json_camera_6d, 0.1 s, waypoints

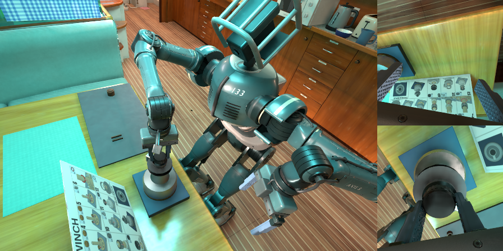R -99 104 705, -9 73 68, -96 12 -25, 44. L 164 218 548, -42 67 61, 6 69 -72, 110. Base. Camera 772, 9 -73 -68
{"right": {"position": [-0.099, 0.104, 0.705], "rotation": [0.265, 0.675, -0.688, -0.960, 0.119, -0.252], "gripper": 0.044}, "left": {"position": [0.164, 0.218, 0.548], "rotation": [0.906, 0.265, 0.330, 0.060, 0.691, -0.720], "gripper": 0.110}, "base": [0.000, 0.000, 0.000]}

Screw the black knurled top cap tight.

{"right": {"position": [-0.099, 0.105, 0.702], "rotation": [-0.552, 0.528, -0.645, -0.829, -0.429, 0.359], "gripper": 0.034}, "left": {"position": [0.163, 0.219, 0.548], "rotation": [0.906, 0.264, 0.330, 0.060, 0.692, -0.719], "gripper": 0.110}, "base": [0.000, 0.000, 0.000]}
